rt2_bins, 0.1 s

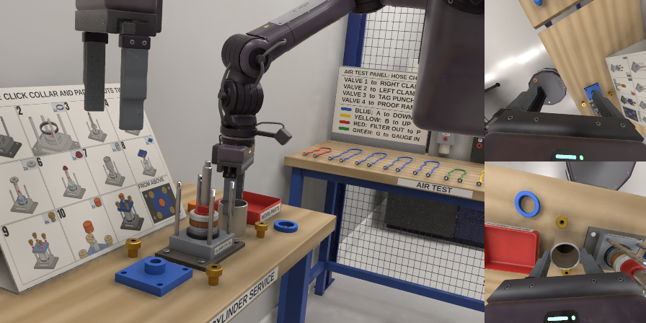R 489 -180 59, 0 0 -100, -27 96 0, 56. L 392 273 287, 0 0 -100, 86 -50 0, 110. Base. Camera 26 678 358, 45 -87 -21, -88 -48 8

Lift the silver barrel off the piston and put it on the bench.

0 128 128 128 128 128 128 90 128 128 128 128 128 128 93 128 128 128
